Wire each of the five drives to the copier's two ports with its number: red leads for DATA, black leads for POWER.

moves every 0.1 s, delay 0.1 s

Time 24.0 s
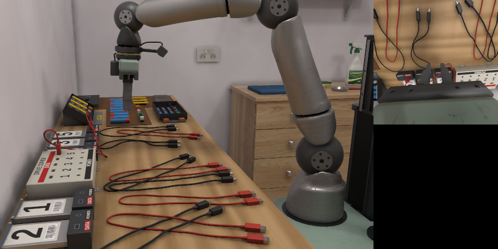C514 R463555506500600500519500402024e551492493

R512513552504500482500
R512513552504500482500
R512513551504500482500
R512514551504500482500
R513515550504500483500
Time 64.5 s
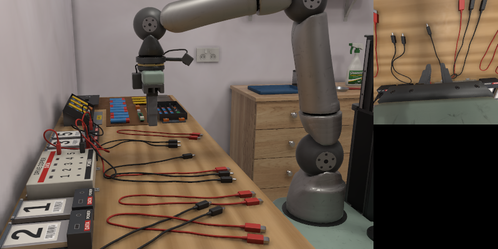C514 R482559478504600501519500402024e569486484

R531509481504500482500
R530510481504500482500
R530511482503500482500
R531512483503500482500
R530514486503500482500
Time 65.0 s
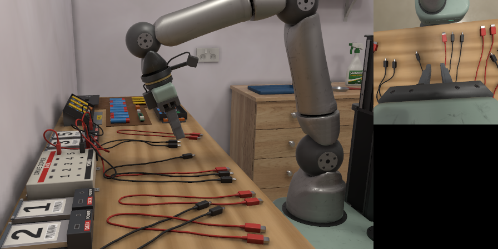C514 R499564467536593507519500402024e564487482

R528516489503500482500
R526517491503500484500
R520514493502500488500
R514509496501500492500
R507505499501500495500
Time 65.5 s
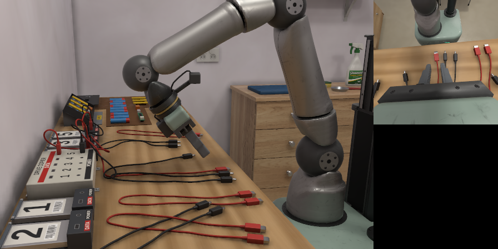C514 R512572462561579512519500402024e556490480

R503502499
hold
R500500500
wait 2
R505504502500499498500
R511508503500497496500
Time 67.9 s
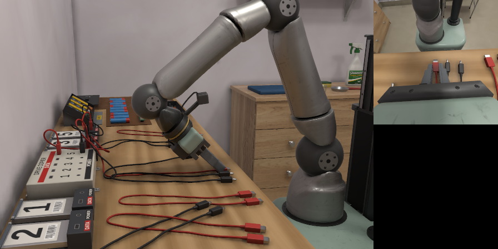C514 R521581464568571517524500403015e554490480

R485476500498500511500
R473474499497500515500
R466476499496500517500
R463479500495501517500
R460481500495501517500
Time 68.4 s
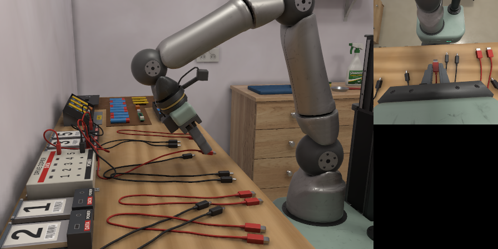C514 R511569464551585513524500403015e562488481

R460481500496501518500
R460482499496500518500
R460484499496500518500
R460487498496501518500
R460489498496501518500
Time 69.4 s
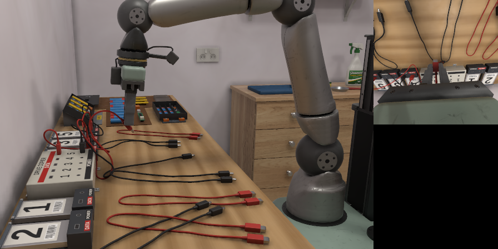C514 R466554462487599497521500402015e561488482

R457500495496501518500
R457502494496501518500
R458504494496501519500
R461508494496500519500
R465512494496500518500
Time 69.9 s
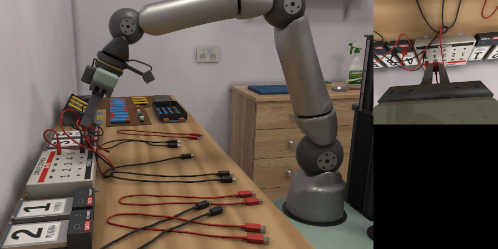C514 R440554458451587490520500402015e555490482

R474520496497501516500
R485524497498501513500
R493521498498500509500
R496516499499500506500
R498509500
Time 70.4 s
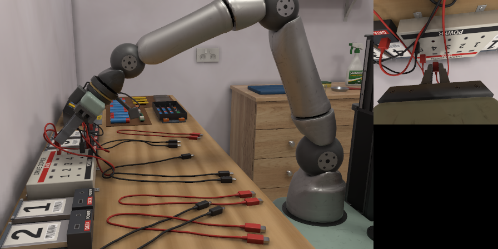C514 R429564457432572487519500402015e552491482

R500505499500500501500
hold
hold
hold
R500502500499500500500
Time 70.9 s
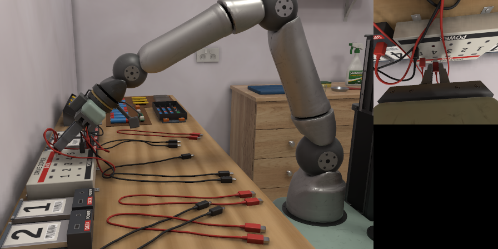C514 R429566457431571487519500402015e552491482

R500504500
R500506501
R501507500
R500509500
R500512500500500499500
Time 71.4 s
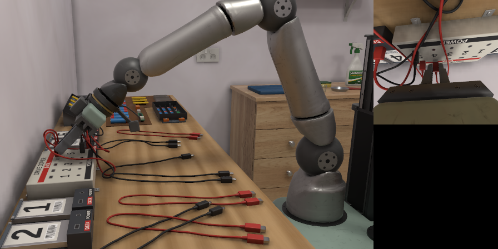C514 R429568457430570486519499402015e551491482

R500516500501500497500
R499519500
R499518500
R500515500
R500510500
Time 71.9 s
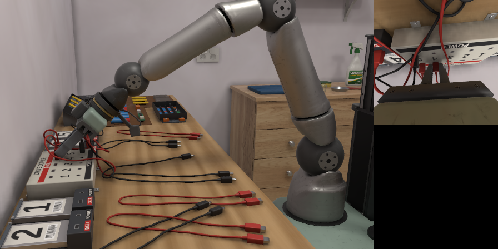C514 R429570457429569486519500402015e550491481

R500505500500500497500
R500502500500500498500
R500499500
R500498500
hold
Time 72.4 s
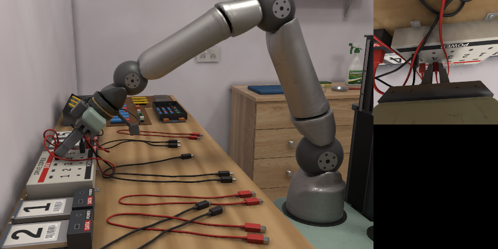C514 R429570457431571486519500402015e551492482

hold
R500498500500500501510
R500498500500500501509
R501500500
hold
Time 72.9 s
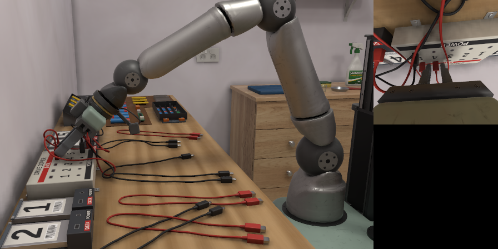C514 R429570457430570486519500402024e551491481

R502497500500500498500
R504492501501500495500
R507484502502499491500
R511476503503498486500
R517472504503498483500
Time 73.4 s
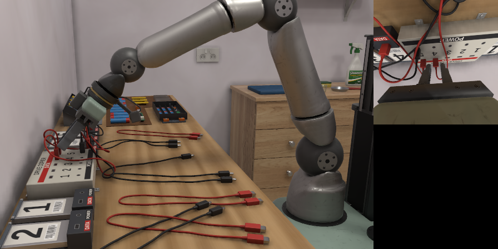C514 R432563458441580488521500402024e552491482

R522474504504498483500
R526479505504498483500
R529485506504497482500
R531490509504497482500
R533495510505498482500
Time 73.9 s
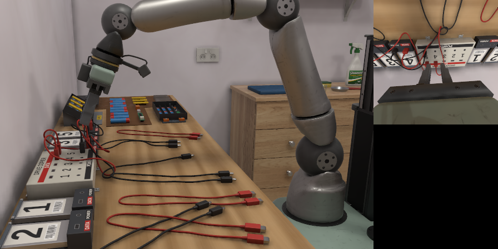C514 R447552461470595492525499403024e553490483

R534499511505498482500
R533503513505498482500
R532506514505498482500
R531509515506498482500
R530512516506498482500
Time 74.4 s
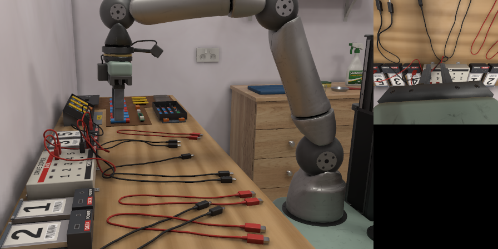C514 R463553467500600499529500404024e553491483

R529514516506497482500
R528516517506497482500
R527517517506498482500
R526519517506498483500
R526520516506498483500
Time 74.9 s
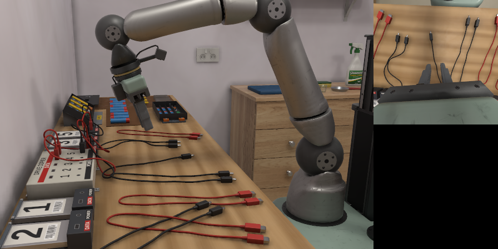C514 R480562477535593512533500406024e548493483

R526519514506498483500e488506503
R524520512506498484500e487506503
R520518509506498487500
R514513506504498490500
R509508503502499494500
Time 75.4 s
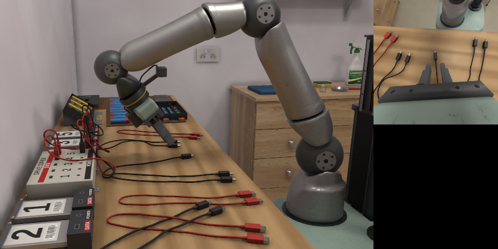C514 R492571482557579522537500407024e543495484

R504504502
R501501500501500499500
hold
R500500500
hold
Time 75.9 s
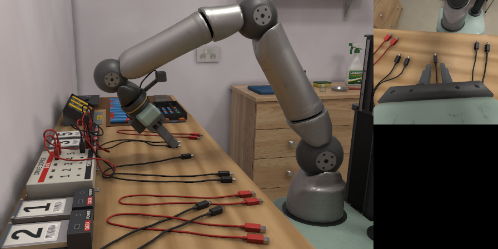C514 R493573483560577524537500407024e541496484

hold
R505504502500500498500
R511508504501500496500
R514511506502500495500
R514512506502501496500
R511512504501501497500
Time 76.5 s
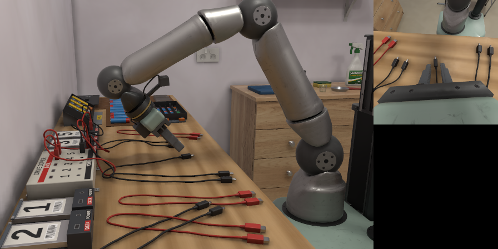C514 R498577485564572525537500407024e541496484

R507511503
R504509502
R502505501
R500502500
hold
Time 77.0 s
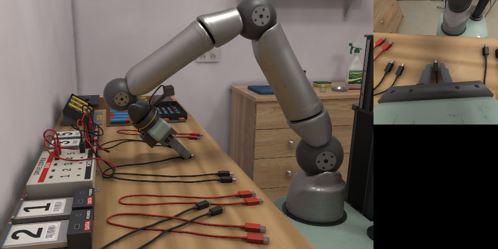C514 R501581486566571525536500407024e541496485

R500500499500500500476
hold
R500500500
hold
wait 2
R499493500499500503500
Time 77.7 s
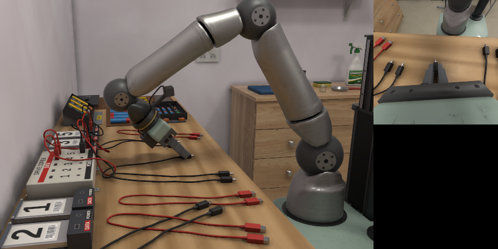C514 R501581486566571525536500407011e541496484

R497485499498501506500
R492480495496501511500
R486479491495502514500
R483480488494502516500
R480483486494502517500
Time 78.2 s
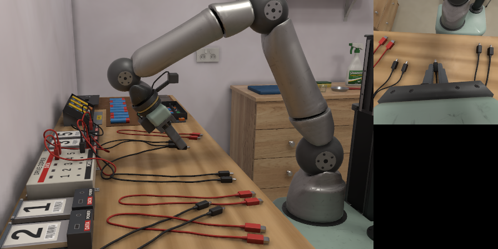C514 R497573484554582520534500406011e549492485

R478485484494502517500
R477486484494502517500
R477487484494502517500
R478488485494502518500
R476489485494502518500
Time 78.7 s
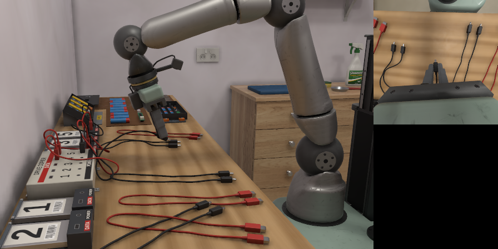C514 R484564475523597507531500405011e559488484

R476490486494502517500
R474492487495502517500
R474493488495502518500
R474495488495502518500
R473496489495502517500
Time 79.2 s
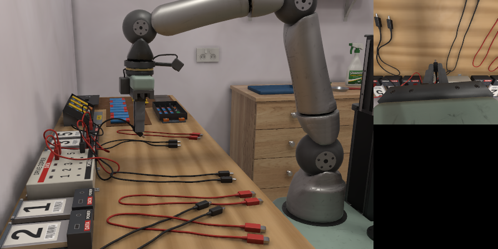C514 R472560468493600498527500404011e564487484

R471498490495502518500
R471499491495502518500
R472500492496502518500
R471501492496502518500
R472503492496502518500
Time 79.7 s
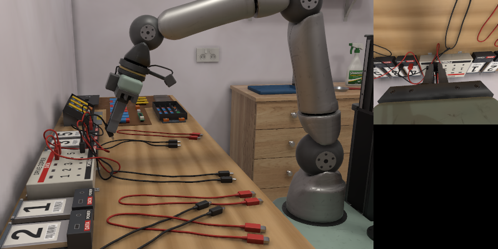C514 R454559463457590490523500403011e567487484

R473506493496502517500
R479511494497502516500
R485514496497502513500
R491513498498501509500
R495510500499500506500
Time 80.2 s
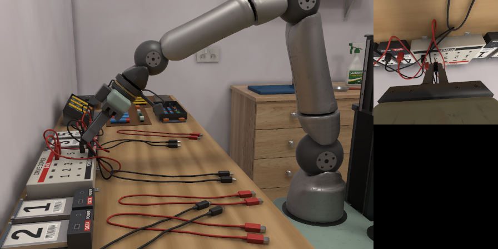C514 R443564459433573487519500402011e564487483

R498506499
R500503500500500501500
R500502500
hold
hold
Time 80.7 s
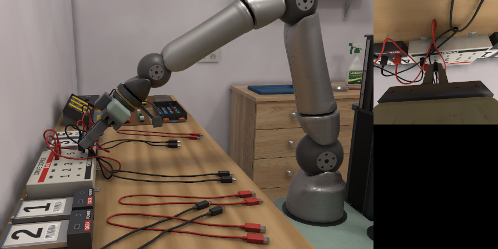C514 R442566459430570486519500402011e564487483

hold
R500501500
R500503500
R501505500
R500507500
R500510500
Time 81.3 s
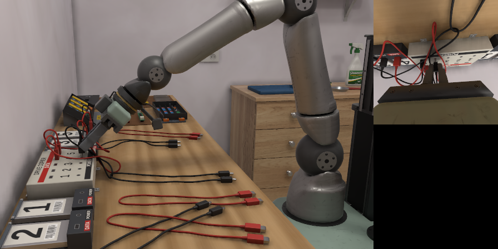C514 R442568459430570486519500402011e563487483

R500512500
R500517500500501498500
R499519500500501496500
R499517500
hold
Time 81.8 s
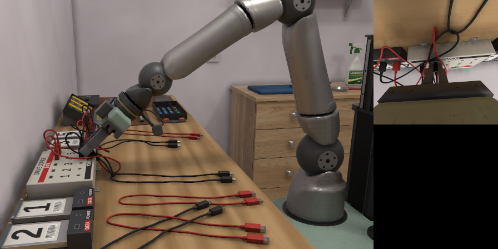C514 R442570459429569486519500402011e561488483

R500510500501500497500
R500505500500500498500
R500501500
R500498500
R500497500500500499500
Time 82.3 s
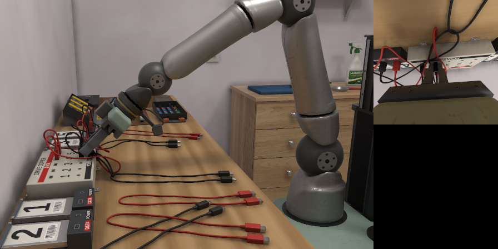C514 R442570459430570486519500402011e562488483

hold
hold
R500498500500500501513
hold
hold
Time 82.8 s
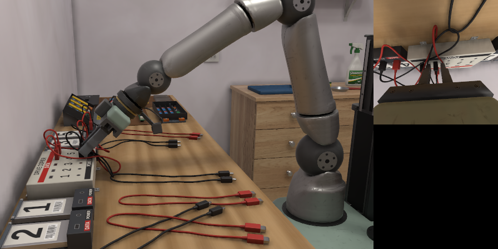C514 R442570459430570487519500402024e562488483

hold
R504497501500500498500
R509492502501501495500
R518485505502503491500
R527480509502505486500
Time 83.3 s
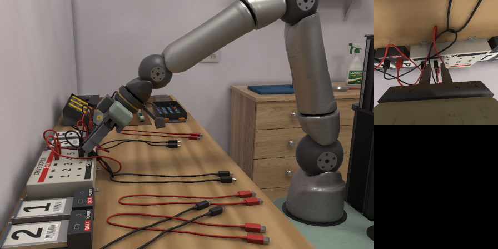C514 R446566460435575489517500401024e566487483

R532478515502506484500
R533482522502506482500
R533487528502506481500
R533490532502506481500
R531494535501506481500
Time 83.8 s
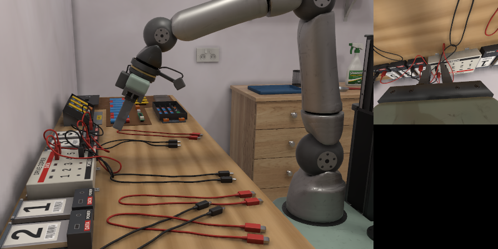C514 R462558471459591497507500400024e574485484

R528497537500506481500
R525501540500506481500
R522503541500506481500
R520506542500506481500
R519508542499506481500
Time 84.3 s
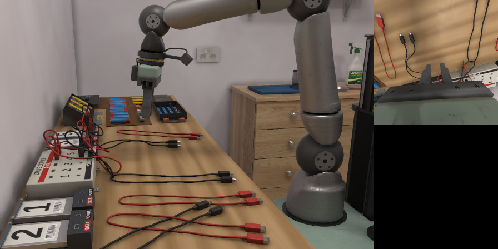C514 R478557495496600500494500400024e569486486

R518508543499506482500
R517509544498506482500
R517510544498506482500
R517511543498506482500
R518512542497506482500
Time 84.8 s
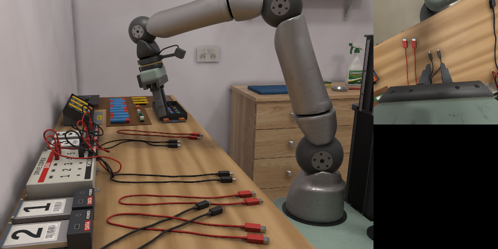C514 R488562518530595494482500402024e554490493

R518514541496506482500
R520516538496506482500
R522518534496506483500e476516523
R519516527497504486500
R514512519498503490500
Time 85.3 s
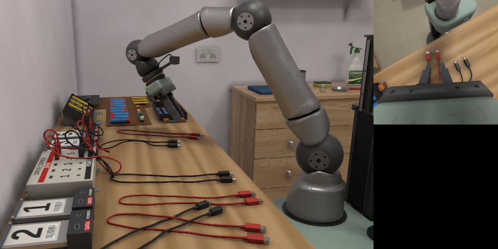C514 R498571538557580482471499404024e540499504

R509508511499502494500
R505504506
R502501502500500499500
hold
hold
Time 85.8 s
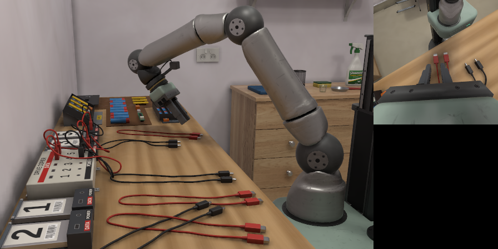C514 R501573541561577480470500405024e538501507

hold
R505504497499499498500
R510508495499497496500
R513511494499496495500
R513512495499497495500
R511513496499498497500
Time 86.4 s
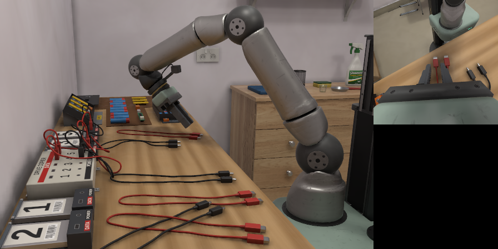C514 R505576539566573482473500404024e538500506

R507512497
R504508499
R502505500500500499500
hold
hold
